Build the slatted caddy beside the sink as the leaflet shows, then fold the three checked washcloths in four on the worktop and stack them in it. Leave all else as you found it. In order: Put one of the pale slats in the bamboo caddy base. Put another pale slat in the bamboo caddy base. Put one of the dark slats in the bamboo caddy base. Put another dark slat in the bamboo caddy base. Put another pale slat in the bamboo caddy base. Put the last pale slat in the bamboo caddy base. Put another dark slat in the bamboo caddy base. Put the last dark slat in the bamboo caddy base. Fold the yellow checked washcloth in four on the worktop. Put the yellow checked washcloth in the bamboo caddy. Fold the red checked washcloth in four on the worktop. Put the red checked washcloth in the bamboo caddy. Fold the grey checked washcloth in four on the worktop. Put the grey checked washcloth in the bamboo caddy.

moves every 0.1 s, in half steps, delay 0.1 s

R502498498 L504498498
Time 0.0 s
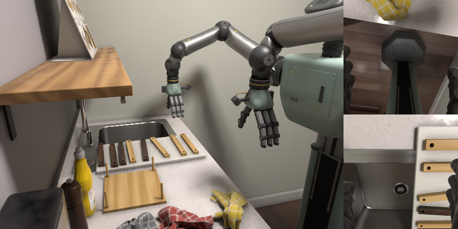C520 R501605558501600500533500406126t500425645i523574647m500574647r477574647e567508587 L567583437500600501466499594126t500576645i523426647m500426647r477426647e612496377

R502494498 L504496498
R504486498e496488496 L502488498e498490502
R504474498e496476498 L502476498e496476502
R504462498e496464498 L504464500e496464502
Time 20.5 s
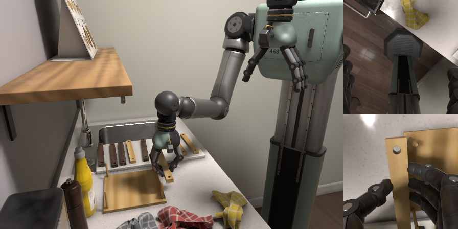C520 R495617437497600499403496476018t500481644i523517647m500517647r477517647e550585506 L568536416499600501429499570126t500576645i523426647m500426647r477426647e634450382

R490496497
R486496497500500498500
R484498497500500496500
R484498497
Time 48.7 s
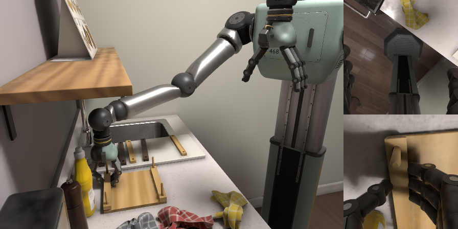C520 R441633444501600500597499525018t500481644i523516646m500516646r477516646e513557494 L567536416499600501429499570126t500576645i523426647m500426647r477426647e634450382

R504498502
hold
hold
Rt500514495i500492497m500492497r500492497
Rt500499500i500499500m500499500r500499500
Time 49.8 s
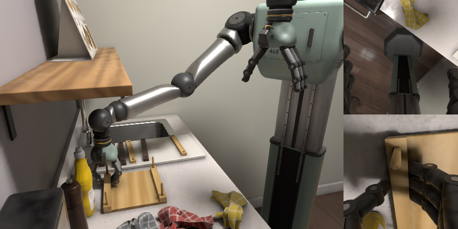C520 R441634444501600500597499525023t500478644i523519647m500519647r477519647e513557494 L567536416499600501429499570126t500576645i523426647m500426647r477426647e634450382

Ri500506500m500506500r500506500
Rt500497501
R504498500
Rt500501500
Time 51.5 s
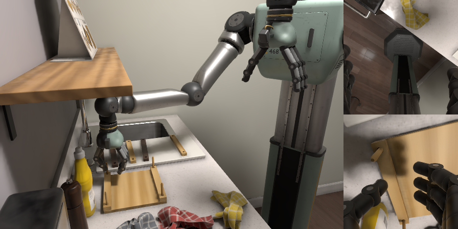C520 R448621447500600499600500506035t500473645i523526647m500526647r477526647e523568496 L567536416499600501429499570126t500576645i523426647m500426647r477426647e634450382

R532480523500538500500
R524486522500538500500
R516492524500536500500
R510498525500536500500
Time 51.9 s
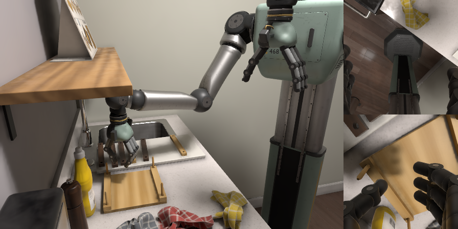C520 R455617452499600499598501479035t500473645i523526647m500526647r477526647e531574498 L568536416499600501429499570126t500576645i523426647m500426647r477426647e634450382

R508500523500536500500
R508498523500538500500
R510498523500538500500
R510498523500536500500
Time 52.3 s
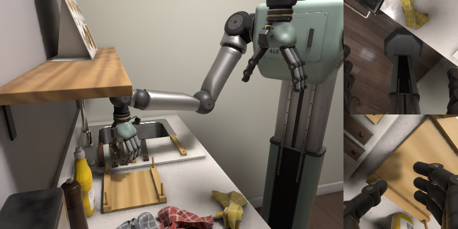C520 R456617457499600499588501453035t500473645i523526647m500526647r477526647e534577501 L567536416499600501429499570126t500576645i523426647m500426647r477426647e634450382

R508498523500536500500
R508498523500536500500
R510498523500536500500
R510498525498536500500
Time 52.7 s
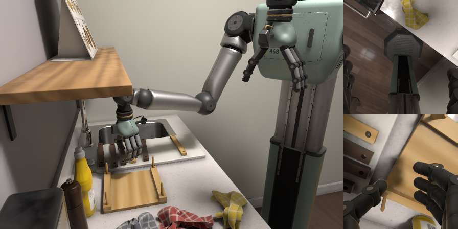C520 R457617462498600499572501430035t500473645i523526647m500526647r477526647e536579504 L567536416499600501429499570126t500576645i523426647m500426647r477426647e634450382

R508498525498538500500
R508498523500536502500
R508498523500536502500
R508498523500536500500
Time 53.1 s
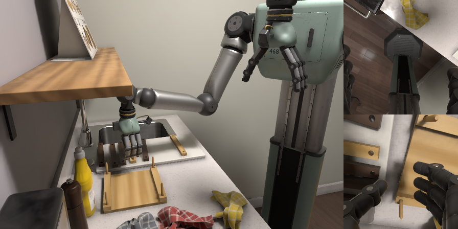C520 R459617467497600499550500413035t500473645i523526647m500526647r477526647e538582508 L567536416499600501429499570126t500576645i523426647m500426647r477426647e634450382

R508498523500536500500
R508498523500536500500
R510500523500536500500
R510498523498536500500
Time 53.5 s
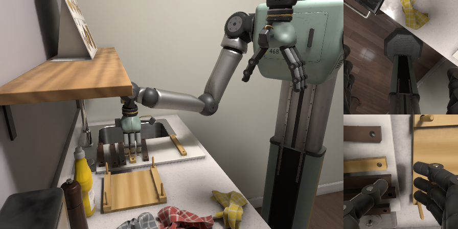C520 R460617472497600499524500403035t500473645i523526647m500526647r477526647e539583512 L567536416499600501429499570126t500576645i523426647m500426647r477426647e634450382

R510498523498536500500
R510502523500538500500
R510504523500538500500e498502524
R510504523500536500500
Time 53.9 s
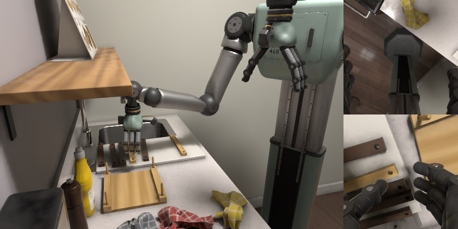C520 R462617477497600499496499400035t500473645i523526647m500526647r477526647e541584516 L567536416499600501429499570126t500576645i523426647m500426647r477426647e634450382

R510504523500536498500
R510506521500536498500
R512506521500536498500
R512506521500536500500
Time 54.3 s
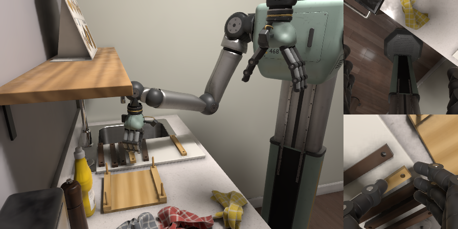C520 R463618482497600500469499405035t500473645i523526647m500526647r477526647e542585521 L567536416499600501429499570126t500576645i523426647m500426647r477426647e634450382

R510504521498538500500
R510506523498536498500
R512506523500536498500
R512506521500536498500
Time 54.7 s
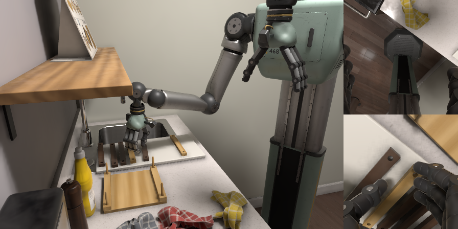C520 R465620486498600500444499417035t500473645i523526647m500526647r477526647e543586525 L567536416499600501429499570126t500576645i523426647m500426647r477426647e634450382

R512506521500536498500
R510506521500538500500
R510506521500538500500
R510506521500536498500
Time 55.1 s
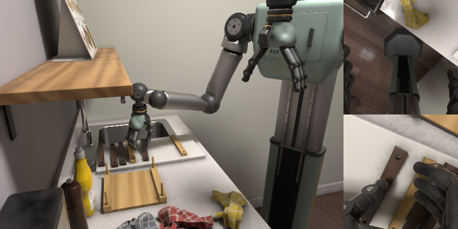C520 R467622491499600500421499439035t500473645i523526647m500526647r477526647e545587530 L567536416499600501429499570126t500576645i523426647m500426647r477426647e634450382

R510508519500536498500
R511512517500536500500
R511514517500536500500
R509512513500532500500
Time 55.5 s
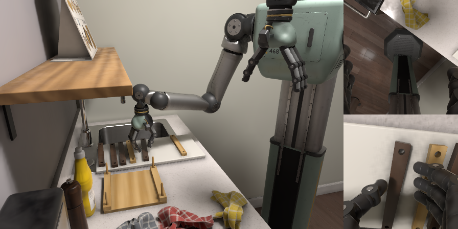C520 R469624495500600500409500459035t500473645i523526647m500526647r477526647e546587532 L567536416499600501429499570126t500576645i523426647m500426647r477426647e634450382

R507510511500528500500
R505508508500520500500
R504504504500512500500
R504500502500506500500
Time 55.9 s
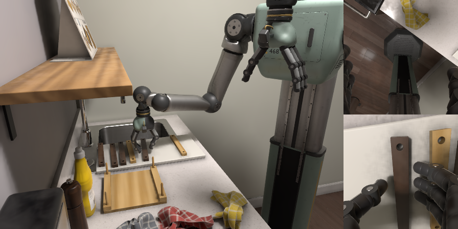C520 R470627498500600500402500479035t500473645i523526647m500526647r477526647e547587534 L567536416499600501429499570126t500576645i523426647m500426647r477426647e634450382

hold
hold
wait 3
R500498500
hold
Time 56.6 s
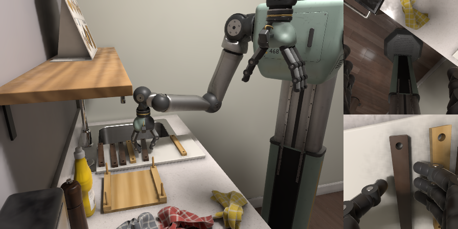C520 R470627498500600500402500482035t500473645i523526647m500526647r477526647e547587534 L567536416499600501429499570126t500576645i523426647m500426647r477426647e634450382

hold
hold
R504500500
R504504500
R502510500
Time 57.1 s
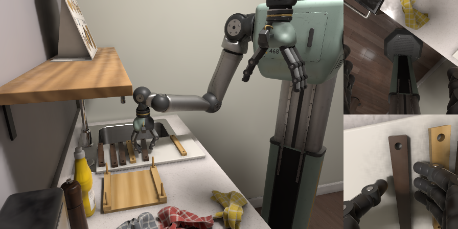C520 R470627498500600500402500481035t500473645i523526647m500526647r477526647e547587533 L567536416499600501429499570126t500576645i523426647m500426647r477426647e634450382

R502512500
R502514498
R502514500
R502510500
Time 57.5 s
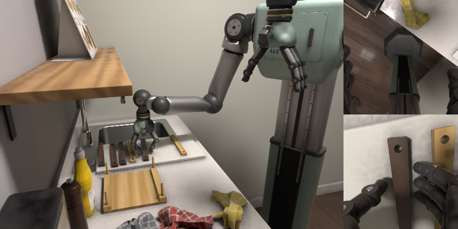C520 R470631497500600500402500481035t500473645i523526647m500526647r477526647e548588532 L567536416499600501429499570126t500576645i523426647m500426647r477426647e634450382

R502504500
R502502500
hold
hold
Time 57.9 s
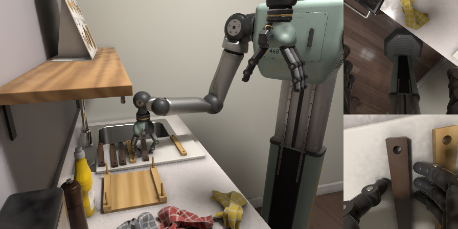C520 R470632498500600500402500481035t500473645i523526647m500526647r477526647e549588531 L567536416499600501429499570126t500576645i523426647m500426647r477426647e634450382

hold
Rt500503500i500496500m500496500r500496500
Rt500504500i500495500m500495500r500495500
Rt500504500i500495500m500495500r500495500
Rt500504500i500495500m500495500r500495500
Rt500504500i500495500m500495500r500495500
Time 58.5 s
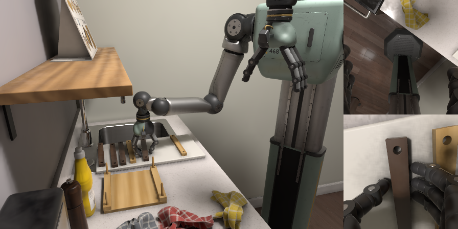C520 R470632498500600500402500481028t500476645i523521647m500521647r477521647e549588531 L567536416499600501429499570126t500576645i523426647m500426647r477426647e634450382

Rt500504500i500495500m500495500r500495500
Rt500504500i500495500m500494500r500494500
Rt500501500i500499500m500499500r500499500
Rt500511496i500495498m500495498r500495498
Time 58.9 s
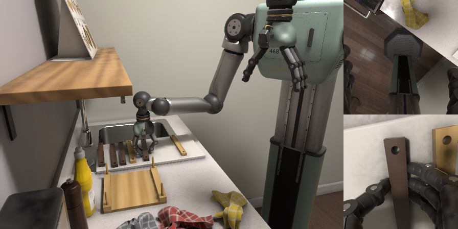C520 R470632498500600500402500481021t500478645i523517647m500517647r477517647e549588531 L567536416499600501429499570126t500576645i523426647m500426647r477426647e634450382

Rt500522490i500490495m500490495r500490495
Rt500528486i500486494m500485494r500485494
Rm500486494
Ri500486494m500485494
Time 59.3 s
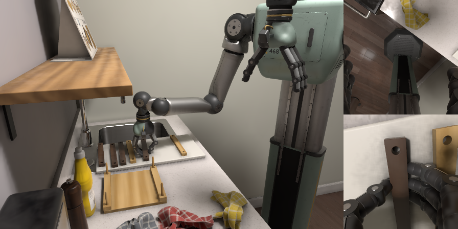C520 R470632498500600500402500481018t500480644i523516646m500516646r477516646e549588531 L567536416499600501429499570126t500576645i523426647m500426647r477426647e634450382

Rt500526488
Rr500485494
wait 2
R502494500
R502490500
R502484500
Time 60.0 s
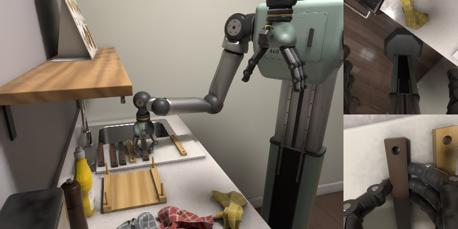C520 R470632498500600500402500481018t500480644i523516646m500516646r477516646e549588531 L567536416499600501429499570126t500576645i523426647m500426647r477426647e634450382

R504478500
R502472500500496502500e485494511
R502468496500492502500
R501468492500484502500
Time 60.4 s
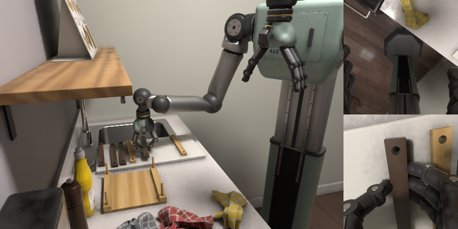C520 R470628497499600500402499480018t500480644i523516646m500516646r477516646e547587533 L567536416499600501429499570126t500576645i523426647m500426647r477426647e634450382

R501468488500478504500
R500468482499472506500
R500468480499466506500
R500470478500464504500
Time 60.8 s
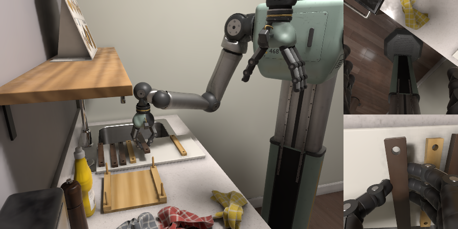C520 R469622495497600500406497465018t500480644i523516646m500516646r477516646e546587534 L567536416499600501429499570126t500576645i523426647m500426647r477426647e634450382

R502474476502464504500
R502480474502464504500
R502486472500464504500
R505490470500464502500
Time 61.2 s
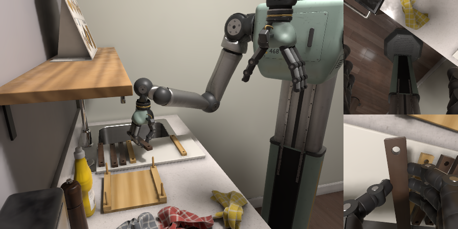C520 R469616489494600499419494441018t500480644i523516646m500516646r477516646e545586532 L567536416499600501429499570126t500576645i523426647m500426647r477426647e634450382

R505494468502464500500
R505496466502464500500
R505496466502466500500
R507496468502466500500
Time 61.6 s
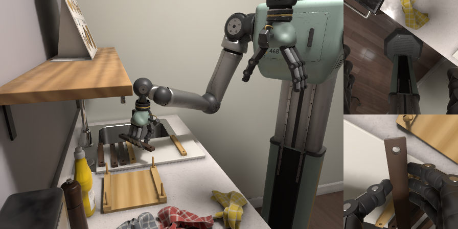C520 R469615482494600498438495421018t500480644i523516646m500516646r477516646e545586527 L567536416499600501429499570126t500576645i523426647m500426647r477426647e634450382

R505496466502464500500
R505496466502464502500
R505496468500464502500
R505494468500464500500
